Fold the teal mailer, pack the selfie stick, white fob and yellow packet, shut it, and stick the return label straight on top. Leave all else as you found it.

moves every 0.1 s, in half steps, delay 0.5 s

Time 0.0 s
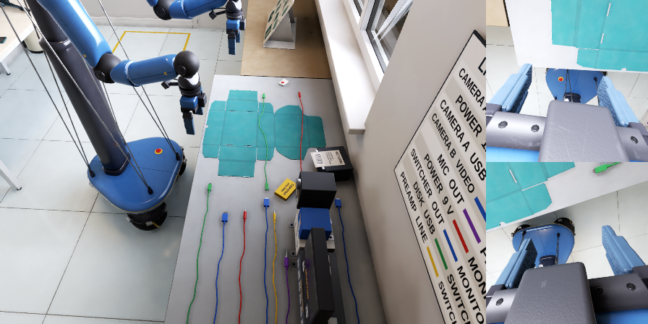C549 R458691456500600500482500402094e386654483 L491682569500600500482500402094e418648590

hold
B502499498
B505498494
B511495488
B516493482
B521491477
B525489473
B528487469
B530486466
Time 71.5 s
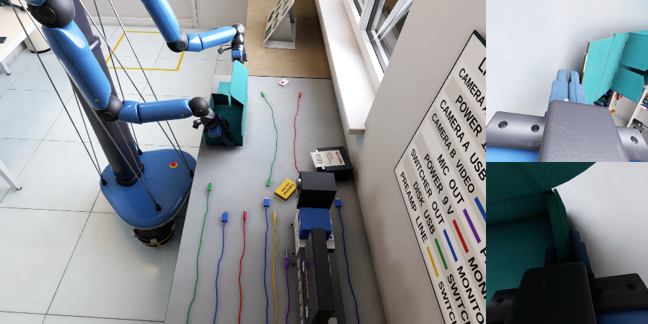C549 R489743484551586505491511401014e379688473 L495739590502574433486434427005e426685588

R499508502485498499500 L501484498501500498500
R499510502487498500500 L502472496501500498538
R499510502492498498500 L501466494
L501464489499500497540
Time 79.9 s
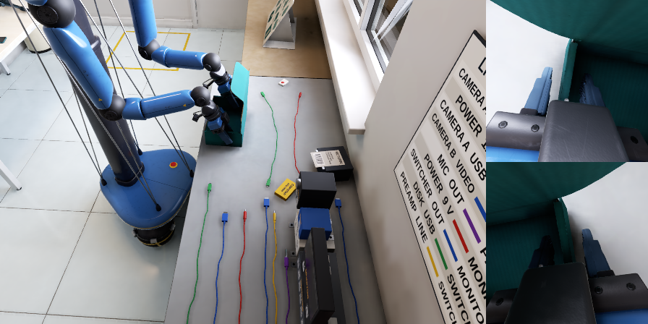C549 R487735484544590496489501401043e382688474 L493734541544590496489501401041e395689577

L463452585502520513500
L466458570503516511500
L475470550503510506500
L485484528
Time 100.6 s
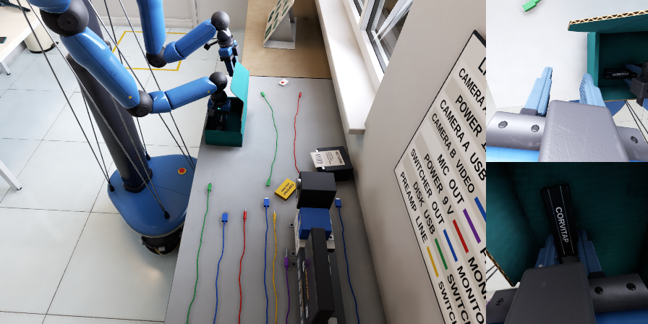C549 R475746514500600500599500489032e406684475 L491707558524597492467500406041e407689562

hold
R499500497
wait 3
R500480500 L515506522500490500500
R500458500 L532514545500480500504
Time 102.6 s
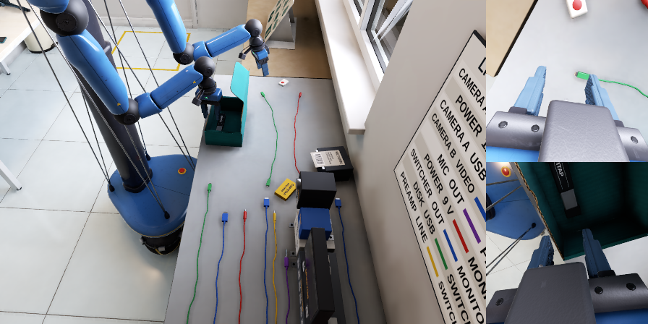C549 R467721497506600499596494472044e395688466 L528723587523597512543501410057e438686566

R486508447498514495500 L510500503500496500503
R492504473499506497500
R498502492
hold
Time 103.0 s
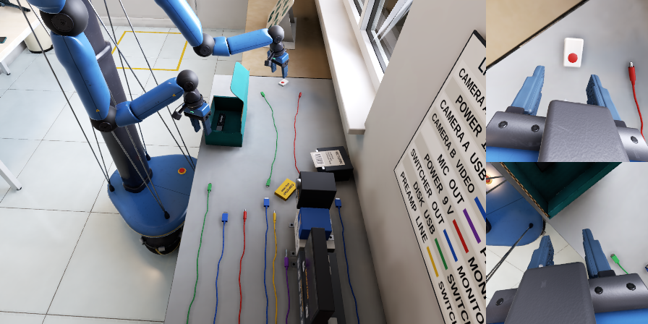C549 R460722475516599496583484447044e377689459 L548731595517597519573500432061e459678570

hold
R500500500
hold
hold
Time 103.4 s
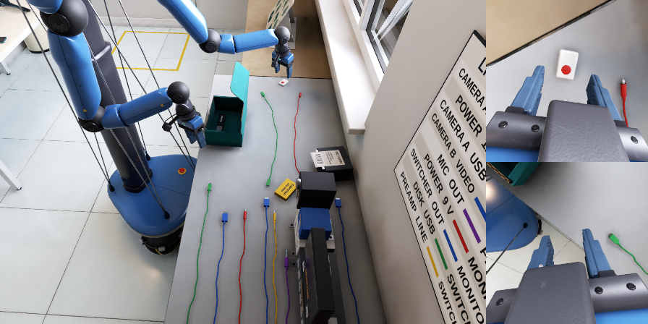C549 R457724463520598493576481437044e369688459 L552732596516597520578500437064e464675571

hold
hold
L499500497
hold
hold
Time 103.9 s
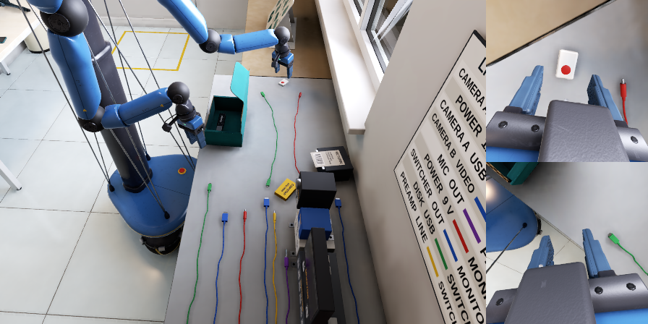C549 R457724463520598493576480438044e369688459 L552732596516597520577500437064e464675570

hold
L503516504500500500495
L504536505500500500490
L506546506
L507546508501500498487
L505542507
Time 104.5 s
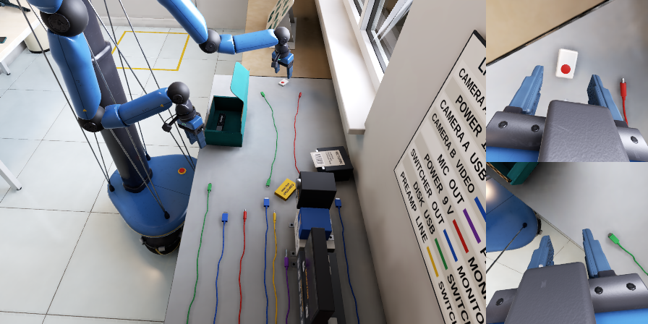C549 R457724463520598493576480438044e369688459 L552732596516597520577500437064e464676570

L504536505
L504520502
hold
hold
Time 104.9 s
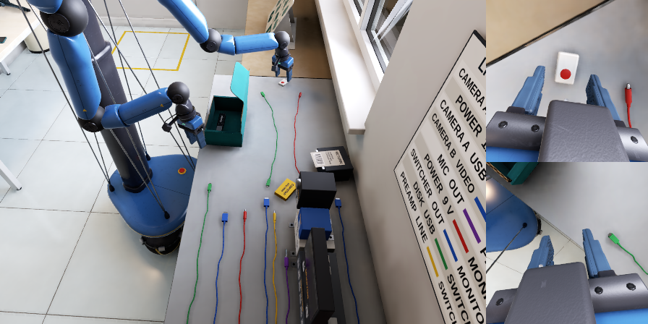C549 R457724463520598493576480438044e369688459 L553739597516597520577500437054e465675571

L498500499498498499472
hold
L499498502500500500500
hold
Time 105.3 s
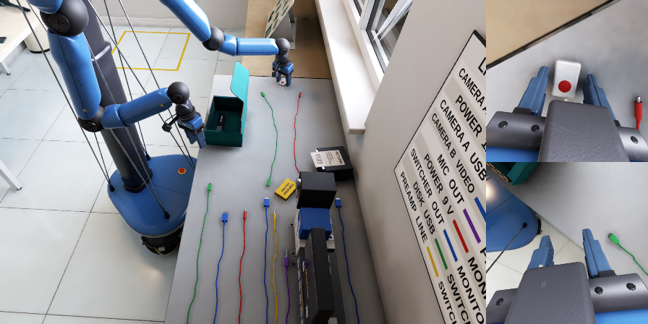C549 R457724463520598493576480438044e369688459 L554747598517596520577500437051e467673572

hold
hold
L500498500
L500484500
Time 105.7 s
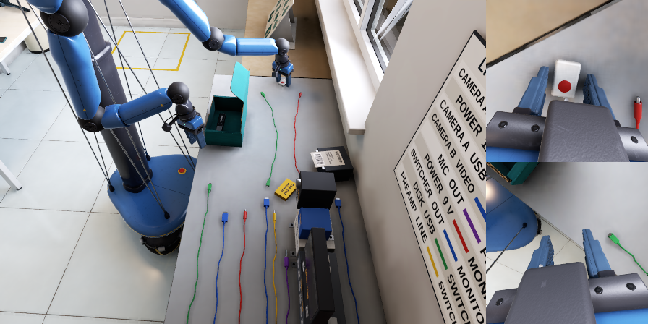C549 R457724463520598493576480438044e369688459 L554747598517597520578499437051e467673572

L500468500
L500454500
L500448500
L500454500
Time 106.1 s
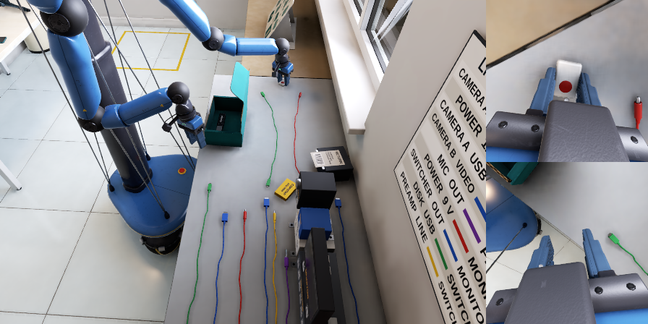C549 R457724463520598493576480438044e369688459 L554747598517597520578500437033e467673572

L498468499
L498482499
L500494500
hold
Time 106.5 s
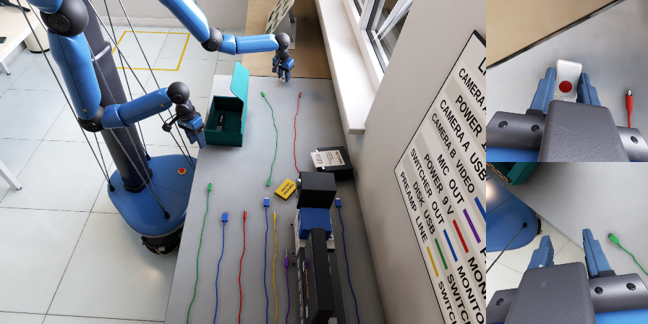C549 R457724463520598493576480438044e369688459 L554739598517596520578499437033e466674571

hold
L486492504502504501500
L470482509503510499500
L446472511503518499500
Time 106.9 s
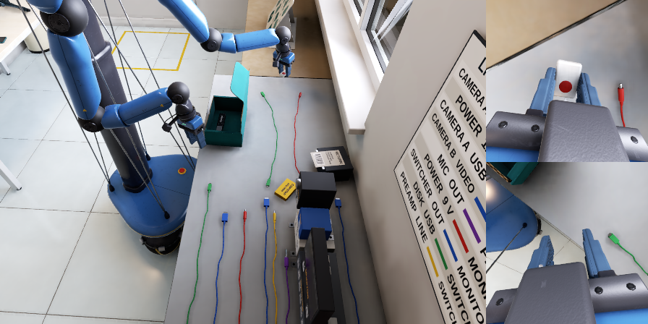C549 R457724463520598493576480438044e369688459 L554733598517597520578500437033e465674571

L423462508504524500500
L408460493504526500500
L403462477504524502500
L402466462504522502500
L402470453502522501500
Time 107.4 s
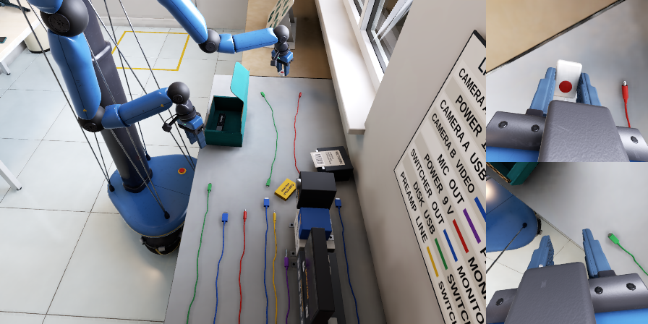C549 R457724463519598493576481438044e369688459 L551731599518596520575500434033e462676571

L406474446502522501500
L407478440501520503500
L410480435501520503500
L413482430499522502500
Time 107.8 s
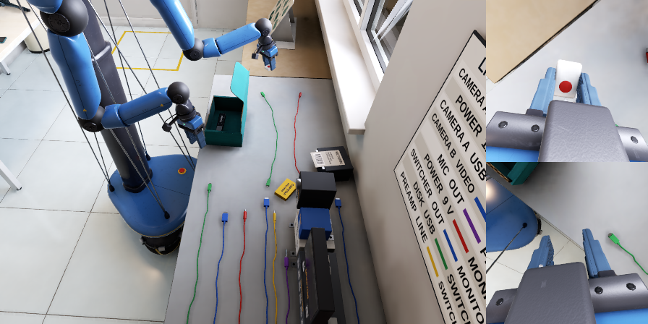C549 R457724463520598493576480438044e369688459 L529722596522596520561502420033e438686567

L419486424499522502500
L423490417499522502500
L430496412499522502500
L437500406498524504500
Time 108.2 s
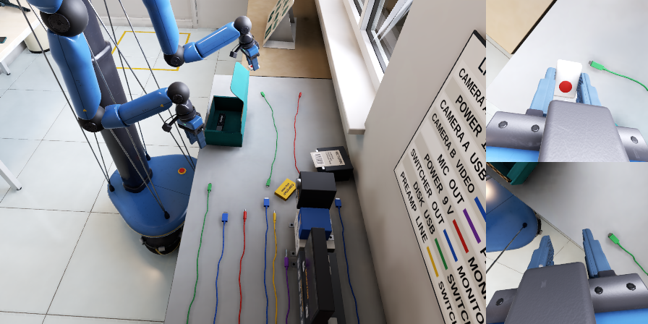C549 R457724463519598493576480438044e369688459 L511717586524595518549504413033e423689563

L450506400496526503500
L462514395496528503500
L483524390495530502500
L505534391494530503500
